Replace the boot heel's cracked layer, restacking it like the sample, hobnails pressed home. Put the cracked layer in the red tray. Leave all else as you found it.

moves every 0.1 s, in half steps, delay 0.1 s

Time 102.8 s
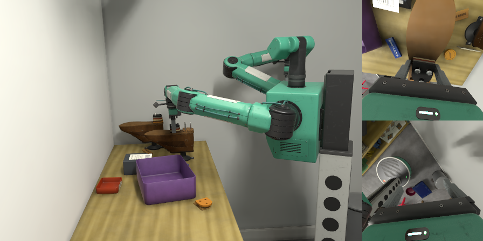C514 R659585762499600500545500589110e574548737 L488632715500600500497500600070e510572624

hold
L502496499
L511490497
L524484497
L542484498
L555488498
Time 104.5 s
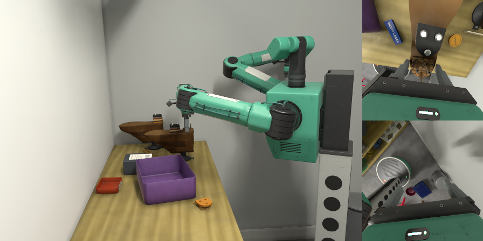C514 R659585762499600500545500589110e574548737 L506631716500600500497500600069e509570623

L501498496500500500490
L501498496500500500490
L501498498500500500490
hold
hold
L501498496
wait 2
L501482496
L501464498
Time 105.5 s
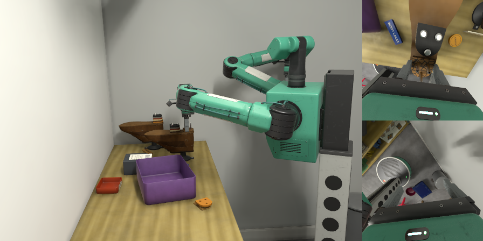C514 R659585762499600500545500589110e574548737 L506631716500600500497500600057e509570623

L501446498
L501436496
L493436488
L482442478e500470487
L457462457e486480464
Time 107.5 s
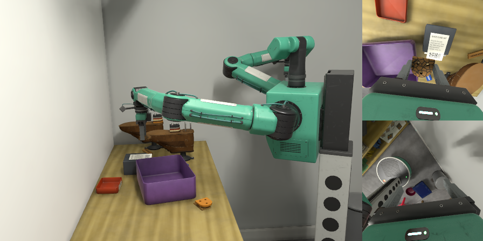C514 R659585762499600500545500589110e574548737 L450626663500600500503500600057e495570581

L428536434
L429536432499502502500
L430540435
L433546438501502502500
L437552441501502504500
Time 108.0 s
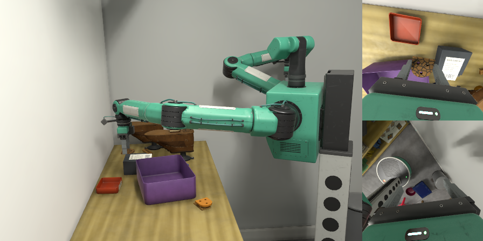C514 R659585762499600500545500589110e574548737 L431637645501600500506500600057e494577577

L440558442501502504500
L443560447501502504500
L450556453501502504500
L462544465499502504500
L478528477
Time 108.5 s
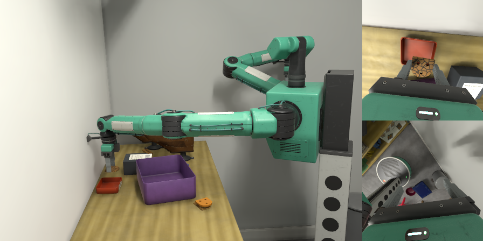C514 R659585761499600500545500589110e574548737 L415653630498600501507499600057e494587579

L491512489
L501502496499500502500
hold
hold
hold
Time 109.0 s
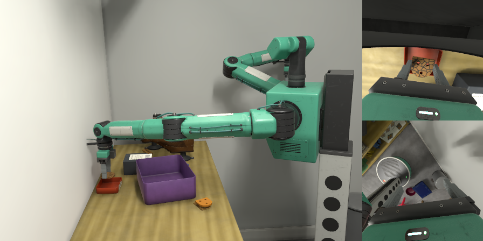C514 R659585761499600500545500589110e574548737 L411657627497600500508501600057e494590581

hold
hold
hold
L504496501502500501500
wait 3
L509512499
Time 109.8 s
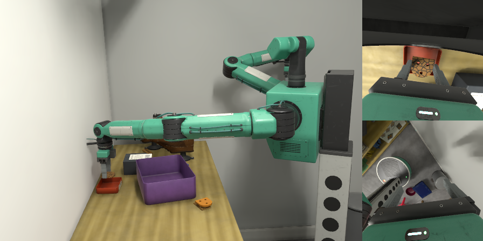C514 R659585761499600500545500589110e574548737 L411657627497600501508500600057e494590581

L513528498
L513544498
L509550497
L507546498
L504534499
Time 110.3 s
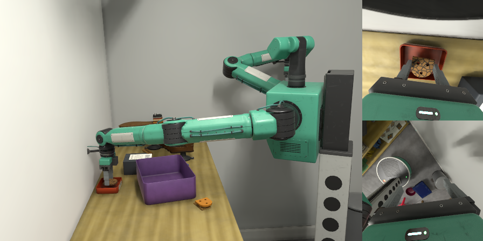C514 R659585761499600500545500589110e574548737 L413667627497600501508500600057e494594580

L504524499
L504516499
L502508499
hold
hold
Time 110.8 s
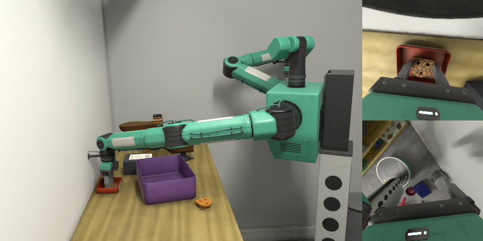C514 R660585761499600500545500589110e574548737 L413672627497600501508500600057e495597582

hold
L502504499499500502512
hold
hold
hold
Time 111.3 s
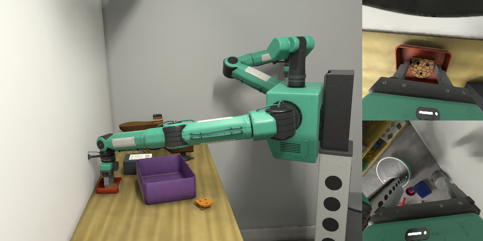C514 R659585762499600500545500589110e574548737 L413672627497600500508500600069e495598582

L503496497
L503482497
L505466497
L507446498
L514434494500502500500
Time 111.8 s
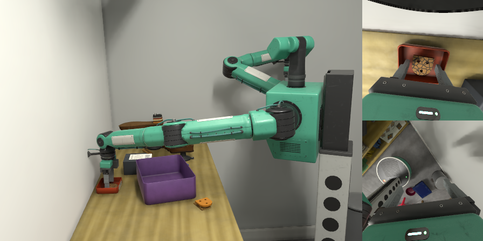C514 R659585762499600500545500589110e574548737 L414668627496600500508500600069e494596580

L532426483501508498500
L550424473501514496500
L561420466499516496500e501446421
L569422467499518496500e508450421
L579432461499520496500
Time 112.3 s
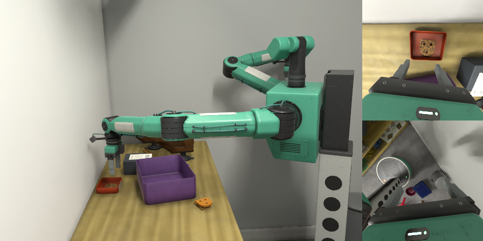C514 R659585761499600500545500589110e574548737 L424648622498600500518500598069e494583562

L586448457499524496500
L592470453499526498500
L596486452499526498500
L599496451501528498500
L599498451501528498500
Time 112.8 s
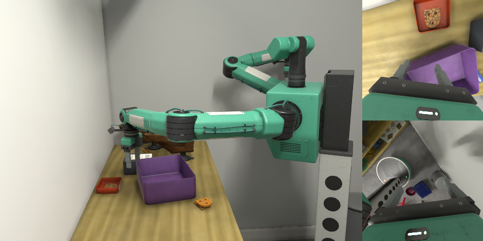C514 R659585761499600500545500589110e574548737 L451639610499600500542500591069e502577532

L597500450501526498500e535500425
L599500451499528498500e539496428
L599500451499528498500
L599500451499528498500
L597500450501526498500
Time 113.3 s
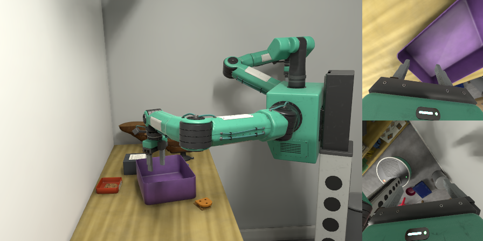C514 R659585761499600500545500589110e574549737 L474639598499600500561500579069e511577515

L599500451501526498500
L599500451498528499500
L596500452498528499500
L598500453501528498500e557512444
L596506452501526498500e560510447
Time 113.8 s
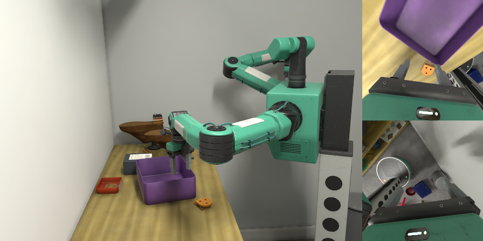C514 R659585761499600500545500589110e574549737 L500639586499600500579501561069e525581498

L586528457499524498500
L569554465499520498500
L545578476498512499500
L522586490500504500500
L509570497
